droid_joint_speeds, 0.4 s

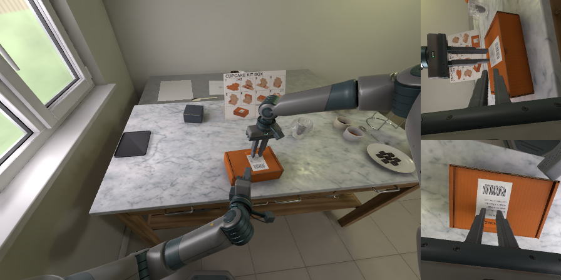R joints 101 33 -125 96 97 -61 49, 628 -214 999, 0 -1 -100, -17 99 -1, 24. L joints 15 1 -67 119 -38 -75 148, 510 -152 1022, 89 -31 -33, -37 -7 -93, 12. Torso joints 850. Base. Camera 139 -1 1578, 71 1 -71, 1 -100 0

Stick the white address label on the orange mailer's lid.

[-0.05, 0.02, 0.00, 0.05, -0.09, 0.03, 0.07, 0.81, -0.04, 0.34, 0.11, 0.56, 0.18, -0.18, -0.15, 0.90, 0.001, 0.000, 0.000, 0.000]
